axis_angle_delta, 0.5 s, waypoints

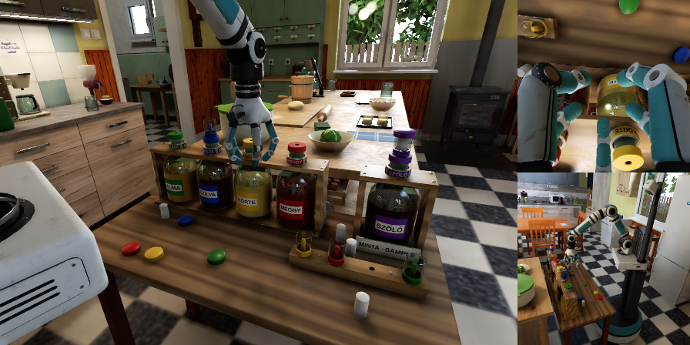R 578 96 247, 0 1 -100, 48 88 0, 57, tips 0 -37 146, 35 -11 146, 21 30 147, -22 29 146, -35 -11 146. Base. Camera 117 -390 491, 65 65 -40, 69 -72 -3

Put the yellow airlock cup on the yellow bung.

position: 0.5 -16.0 -11.9; rotation: -0.03 -0.19 0.98 1.1; gripper: 5.8; thumb: 0.0 0.0 0.0; index: 0.0 0.0 0.0; middle: 0.0 0.0 0.0; ring: 0.0 0.0 0.0; little: 0.0 0.0 0.0
base: 0.0 0.0 0.0
